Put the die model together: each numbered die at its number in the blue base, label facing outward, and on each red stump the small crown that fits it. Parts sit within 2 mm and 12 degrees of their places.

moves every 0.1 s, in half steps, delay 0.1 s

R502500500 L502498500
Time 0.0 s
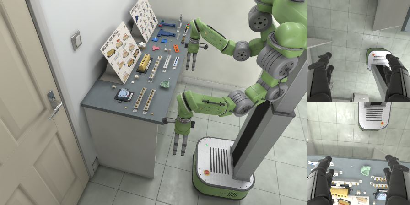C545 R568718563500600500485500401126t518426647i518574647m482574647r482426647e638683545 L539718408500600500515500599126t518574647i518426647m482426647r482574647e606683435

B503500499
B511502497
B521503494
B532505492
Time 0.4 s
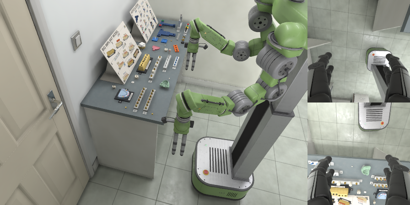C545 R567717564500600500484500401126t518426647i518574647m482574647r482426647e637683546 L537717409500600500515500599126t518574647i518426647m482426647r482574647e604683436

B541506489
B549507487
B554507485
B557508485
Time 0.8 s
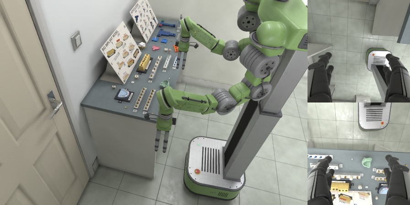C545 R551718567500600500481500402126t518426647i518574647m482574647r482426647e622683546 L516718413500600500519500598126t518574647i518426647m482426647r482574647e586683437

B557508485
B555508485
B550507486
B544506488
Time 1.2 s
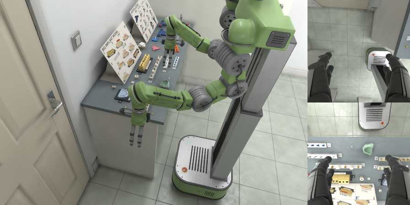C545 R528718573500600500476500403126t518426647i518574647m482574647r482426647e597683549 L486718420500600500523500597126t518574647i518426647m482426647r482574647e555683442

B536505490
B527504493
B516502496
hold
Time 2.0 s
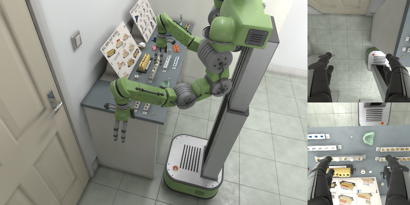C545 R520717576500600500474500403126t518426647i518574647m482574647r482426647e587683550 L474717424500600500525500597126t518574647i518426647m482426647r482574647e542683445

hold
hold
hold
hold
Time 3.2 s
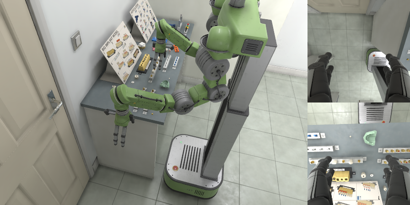C545 R518728576500600500474500403126t518426647i518574647m482574647r482426647e586692551 L473728424500600500526500597126t518574647i518426647m482426647r482574647e542692445

hold
hold
hold
hold
R501500488502502502500t500503500i500498500m500498500r500502500 L499490496501500504500
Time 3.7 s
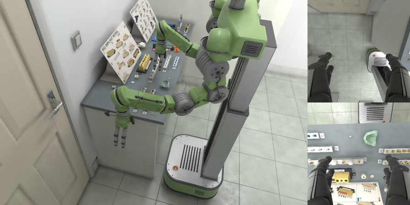C545 R518729576500600500474500403126t518426647i518574647m482574647r482426647e586694551 L473729424500600500525500597126t518574647i518426647m482426647r482574647e542694445

R499502475501502504500t500508500i500492500m500492500r500508500 L497478493502500509500
R496502460502504509500t500512500i500488500m500488500r500512500 L496470489504500511500
R495502450504506511500t500511500i500489500m500489500r500511500e519522490 L496468489504500511500
R493502439505508513500t500508500i500489500m500489500r500511500e525518489 L497468487503500513500
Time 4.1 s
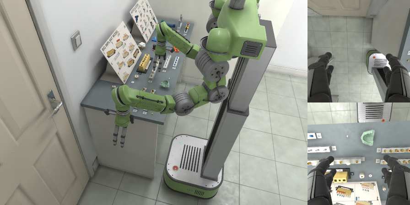C545 R518730571497600501473500404116t518434647i518566647m482566647r482434647e588697550 L472726423495600501526500597126t518574647i518426647m482426647r482574647e542694444

R491504430505508513500t500506500i500489500m500489500r500511500 L495468487503500513500
R490504424505508515500t500504500i500489500m500489500r500511500 L495466487503500513500
R490504422505510515500t500505500i500496500m500496500r500504500e519522498 L494466489503500513500e499494496
R490504422505510515500t500507500i500496500m500496500r500504500 L494468489503500513500
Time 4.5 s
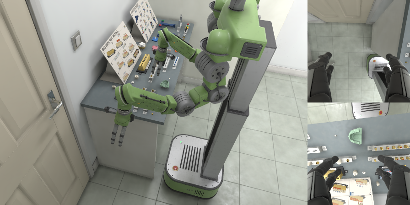C545 R515730557487599506467502406093t518443647i518553647m482553647r482447647e592702548 L470719421487599504526500597126t518574647i518426647m482426647r482574647e542693442

R490504422505510515500t500504500i500500499m500500499r500500499 L494468489503500513500
R490504424506510518500t500503501i500488500m500488500r500512500 L496468489503500513500
R490506422505510515500t500499500i500499500m500499500r500501500 L494468489503500513500
R490506422505508515500t500502499i500499500m500499500r500501500 L494468489503500513500
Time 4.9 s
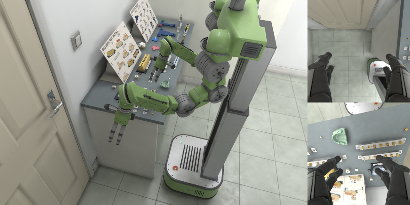C545 R513731542477597512460502408084t518449647i518548647m482548647r482451647e594706548 L468713418478597506526500597126t518574647i518426647m482426647r482574647e542693441

R490504424505508515500t500503499i500503500m500503500r500497500 L494468489503500513500
R493504431505508515500 L496468489504500511500
R493502439503508513500 L496466489503500513500
R495502450502506511500 L496466489503500513500
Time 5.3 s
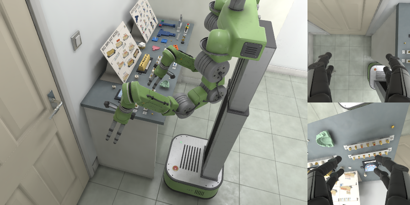C545 R510732526468593518454502411080t518451647i518547647m482547647r482453647e591710546 L466706416469595508526500597126t518574647i518426647m482426647r482574647e541692439

R497502458502504509500 L494468489503500513500
R498502471503502507500 L494468489503500513500
R498502479501502504500 L494468490503500513500
R500500490 L498472491502500511500
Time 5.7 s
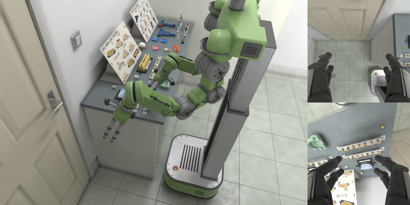C545 R509733517463590522451501413079t518452647i518547647m482547647r482453647e588711544 L465700413461591511526500597126t518574647i518426647m482426647r482574647e540692436

L499478496501500506500
L500488498501500504500
hold
hold
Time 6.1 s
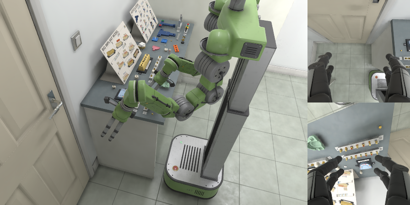C545 R508733516462590522450500413079t518452647i518547647m482547647r482453647e587711543 L464696412456589512526500597126t518574647i518426647m482426647r482574647e539692434

hold
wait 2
R504498501 L505496503
R506498501
hold
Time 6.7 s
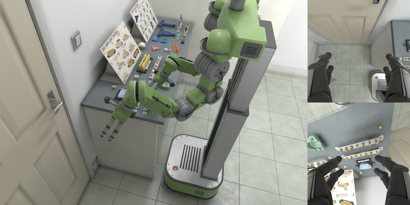C545 R508733516462590522450500413079t518452647i518547647m482547647r482453647e587711543 L464696412455589512526500597126t518574647i518426647m482426647r482574647e540692434

hold
R502498502
Rt500503500i500498500m500498500r500502500
R500500502500504500500t500509500i500492500m500492500r500508500
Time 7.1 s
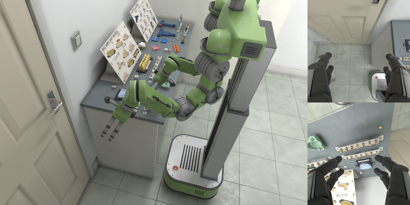C545 R509733516462590522450500413079t518452647i518547647m482547647r482453647e587711543 L464696412456589512526500597126t518574647i518426647m482426647r482574647e540692434

R496504501502510500500t500512500i500489500m500489500r500511500
R492506500502516502500t500511500i500488500m500488500r500512500
R487510501502520502500t500511500i500488500m500488500r500512500
R484512500500526500500t500512500i500488500m500488500r500512500
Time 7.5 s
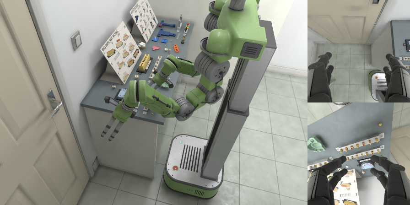C545 R507734516463590525444500417056t518464647i518536647m482536647r482464647e586711542 L464696412455589512526500597126t518574647i518426647m482426647r482574647e540692434

R480514500502532500500t500512500i500488500m500488500r500512500
R478516499502536502500t500512500i500487500m500487500r500513500
R475516501502538502500t500503499i500495499m500495499r500505499
R475516501502540502500t500511497i500484495m500484495r500516495
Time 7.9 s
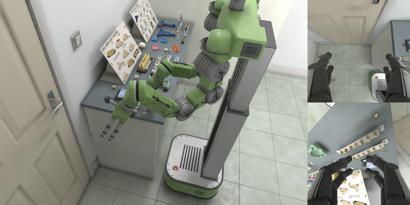C545 R502737516470589534426501433027t518479647i518522647m482522647r482478647e580710537 L464696412456589512526500597126t518574647i518426647m482426647r482574647e540692434

R475518501502540500500t500504500i500496500m500496500r500504500
R475518501502540502500t500506499i500491498m500491498r500509498
R473516500502540502500t500512495i500482492m500482492r500518492e454478476
R474516498502540502500t500501500i500498500m500498500r500502500e456468476
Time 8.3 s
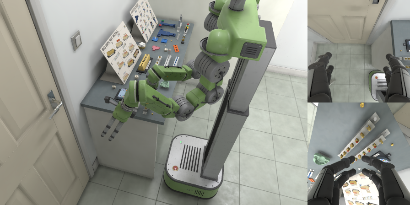C545 R497741516481588543410501457012t518485645i518513645m482513645r482486645e571709532 L464696412455589512526500597126t518574647i518426647m482426647r482574647e540692434

R476516499502540502500t500496502i500507503m500507503r500493503
R476518499502538502500
R476518499500538502500 L503498503
R476516499500540502500
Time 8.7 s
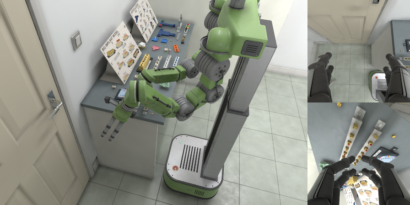C545 R492745515493587548401501484015t518484646i518515646m482515646r482485646e561703527 L464696412455589512526500597126t518574647i518426647m482426647r482574647e540692435

R476516499502540502500
R478514497502536502500
R480516498502532502500
R482522498500528502500
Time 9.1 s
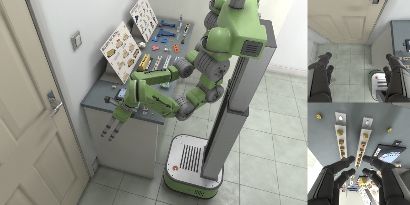C545 R487748515506587550401500512017t518483646i518517646m482517646r482483646e551700523 L464696412455589512526500597126t518574647i518426647m482426647r482574647e540692435

R486530499500524500500
R492536500500514500500
R498538502500506502500
R504532501
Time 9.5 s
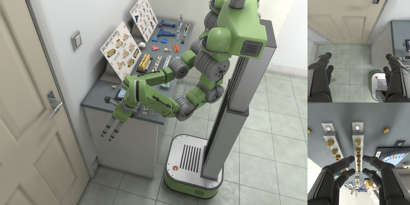C545 R484755514514586549403501526017t518483646i518517646m482517646r482483646e544699521 L464696412455589512526500597126t518574647i518426647m482426647r482574647e540692435

R504522501
R504512501
hold
hold
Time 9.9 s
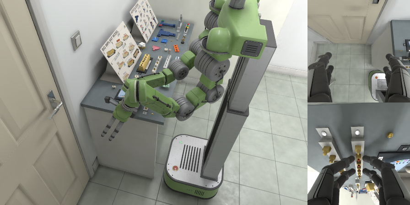C545 R484760514513586549403500526017t518483646i518517646m482517646r482483646e544702521 L464695412455589512526500597126t518574647i518426647m482426647r482574647e540692435

R502498502
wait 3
Rt500504500i500495500m500495500r500505500
hold
Rt500504500i500495500m500495500
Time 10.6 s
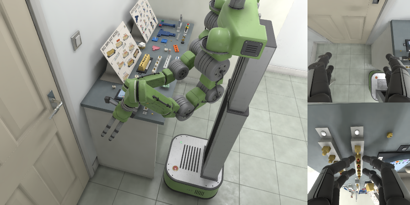C545 R484760514513586549403500526014t518485646i518515647m482515647r482485647e544702521 L464696412455589512526500597126t518574647i518426647m482426647r482574647e540692435

Rt500504500i500495500m500495500r500505500
Rt500499500i500500499m500495500r500505500
Rt500499500m500495500r500505500
Rm500495500r500505500
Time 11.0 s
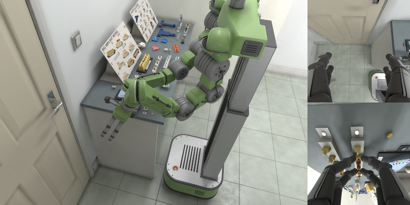C545 R484760514513586549403500526011t518486647i518513647m482509647r482491647e544702521 L464696412455589512526500597126t518574647i518426647m482426647r482574647e540692435

Rt500502499i500498499m500499499r500501499
Rt500507497i500491497m500492496r500507496
Rt500512495i500484494m500485492r500514492
Rt500514494i500480491m500482490r500518490
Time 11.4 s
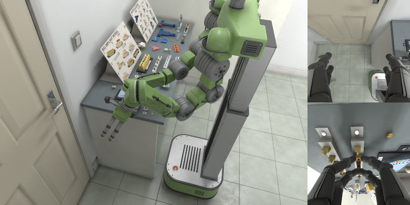C545 R484760514513586549403500526008t518488646i518512646m482506646r482494645e544702521 L464696412456589512526500597126t518574647i518426647m482426647r482574647e540692435

Rm500483491r500517491
R504494501
R504486501i500482492r500517492
R502472500
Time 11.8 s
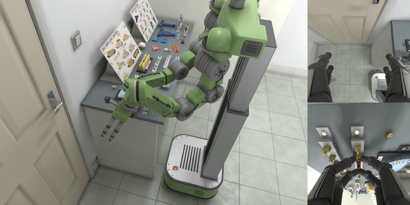C545 R484759514513586549403500526006t518489646i518511645m482505645r482494645e544702521 L464696412456589512526500597126t518574647i518426647m482426647r482574647e540692435

R502460502
R499456506500494500500
R493458513500484500500
R487470522500476498500
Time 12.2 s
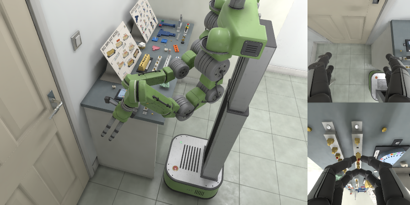C545 R483752515511587549403499523006t518489646i518511646m482505645r482494645e544700521 L464696412456589512526500597126t518574647i518426647m482426647r482574647e540692435

R480484526500470498500e510502510
R477494530500464500500e512510513
R475498529500462502500e515518516
R477500532500460500500e519520518
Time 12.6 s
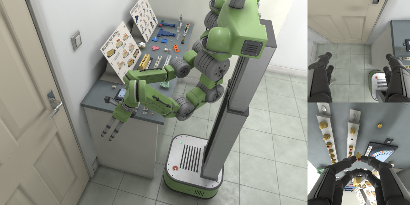C545 R478749520500587550400500500006t518489646i518511646m482505645r482494645e546700523 L464696412456589512526500597126t518574647i518426647m482426647r482574647e540692435

R475498529500460500500
R475498529500460500500
R475500529500460502500
R475498531500460502500
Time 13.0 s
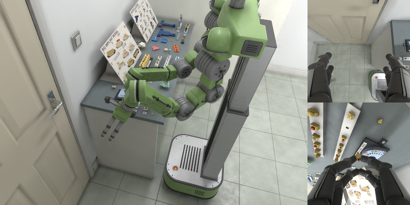C545 R472749526487587548404500473006t518489646i518511646m482505645r482494645e550704527 L464696412456589512526500597126t518574647i518426647m482426647r482574647e540692435

R475498529502460502500
R477498530502460500500
R477498530500460500500
R475498531500462500500
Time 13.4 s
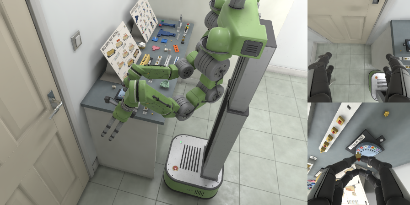C545 R466749532473587543416500446006t518489646i518511646m482505645r482494645e554708532 L464696412456589512526500597126t518574647i518426647m482426647r482574647e540692435

R475500529500462500500
R475498529500460502500
R478498528500460502500
R478498528500462502500
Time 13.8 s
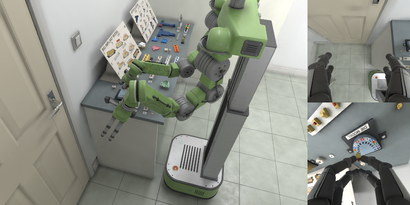C545 R460749537463587533434500425006t518489646i518511646m482505645r482494645e556710537 L464696412456589512526500597126t518574647i518426647m482426647r482574647e540692435

R480498526500466500500
R483500523500470500500
R486500519500474500500
R488500516500476502500
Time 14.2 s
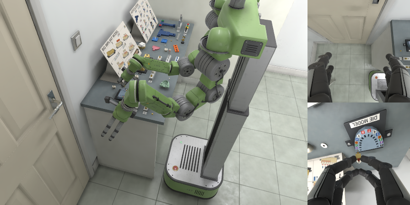C545 R456749542456587524453500412006t518489646i518511646m482505645r482494645e557711541 L464696412455589512526500597126t518574647i518426647m482426647r482574647e540692435

R489502514500480502500
R494506511500486500500
R496510507500492500500t500512495i500481491
R499508504
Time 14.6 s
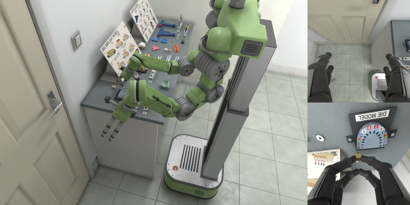C545 R453750544453587518465500407006t518489646i518511646m482505645r482494645e558712543 L464695412455589512526500597126t518574647i518426647m482426647r482574647e540692435

R502504502500498500500
R502500502
hold
hold
hold
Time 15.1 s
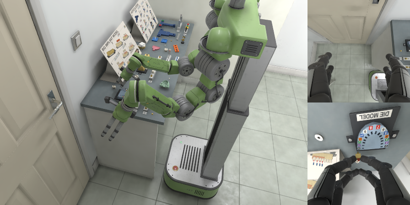C545 R453751544453587517466500406006t518488646i518511646m482505645r482494645e558712543 L464696412455589512526500597126t518574647i518426647m482426647r482574647e540692435

R500504500491502502500
R497508497487504503500
R495512495489504504500
R496512491
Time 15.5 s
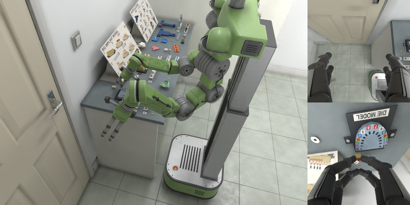C545 R452752544452587513464495407006t518488646i518511646m482505645r482494645e558712544 L464696412455589512526500597126t518574647i518426647m482426647r482574647e540692435

R500514492
R499510494
R501506496
R502504498
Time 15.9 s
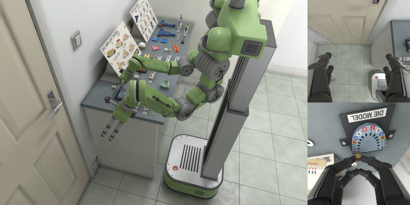C545 R451755542452587513464493407006t518488646i518511646m482505645r482494645e557713543 L464696412456589512526500597126t518574647i518426647m482426647r482574647e540692435

R502508500
R502510500
R502514502
R503516503
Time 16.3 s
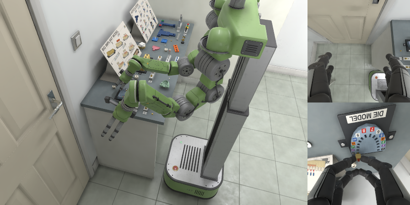C545 R451756542452587513464493407006t518488646i518511646m482505645r482494645e557713543 L464695412455589512526500597126t518574647i518426647m482426647r482574647e540692435

hold
R504510501
hold
hold
